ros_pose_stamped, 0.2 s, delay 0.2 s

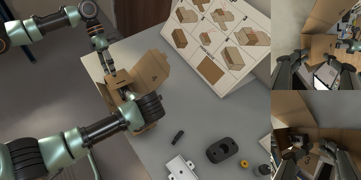R 478 -76 823, 0 51 -86, 0 -86 -51, 13, tips 0 -15 146, 12 15 147, -12 14 147. L 469 64 866, -1 -74 -67, 0 -67 74, 39, tips 0 28 146, 12 -28 147, -12 -28 147. Base. Camera 340 -396 1500, 23 47 -85, 89 -46 -1
right_pose: {position: {x: 0.4777, y: -0.0761, z: 0.8233}, orientation: {x: -0.964, y: 0.003, z: -0.002, w: 0.267}}
right_gripper: {position: 0.0125}
right_thumb: {thumb_x: 0.0000, thumb_y: -0.0152, thumb_z: 0.1456}
right_index: {index_x: 0.0115, index_y: 0.0145, index_z: 0.1466}
right_middle: {middle_x: -0.0115, middle_y: 0.0144, middle_z: 0.1466}
left_pose: {position: {x: 0.4693, y: 0.0644, z: 0.8664}, orientation: {x: 0.915, y: -0.002, z: -0.003, w: 0.403}}
left_gripper: {position: 0.0392}
left_thumb: {thumb_x: 0.0000, thumb_y: 0.0284, thumb_z: 0.1457}
left_index: {index_x: 0.0115, index_y: -0.0278, index_z: 0.1467}
left_middle: {middle_x: -0.0115, middle_y: -0.0280, middle_z: 0.1466}
base: {forward: 0.0000, left: 0.0000, turn_left: 0.000}

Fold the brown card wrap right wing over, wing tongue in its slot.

right_pose: {position: {x: 0.4766, y: -0.0769, z: 0.8154}, orientation: {x: -0.964, y: 0.003, z: 0.002, w: 0.267}}
right_gripper: {position: 0.0255}
right_thumb: {thumb_x: 0.0000, thumb_y: -0.0154, thumb_z: 0.1456}
right_index: {index_x: 0.0115, index_y: 0.0261, index_z: 0.1498}
right_middle: {middle_x: -0.0115, middle_y: 0.0276, middle_z: 0.1501}
left_pose: {position: {x: 0.4705, y: 0.0618, z: 0.8377}, orientation: {x: 0.941, y: -0.002, z: -0.004, w: 0.339}}
left_gripper: {position: 0.0395}
left_thumb: {thumb_x: 0.0000, thumb_y: 0.0288, thumb_z: 0.1457}
left_index: {index_x: 0.0115, index_y: -0.0282, index_z: 0.1469}
left_middle: {middle_x: -0.0115, middle_y: -0.0282, middle_z: 0.1468}
base: {forward: 0.0001, left: -0.0001, turn_left: 0.000}
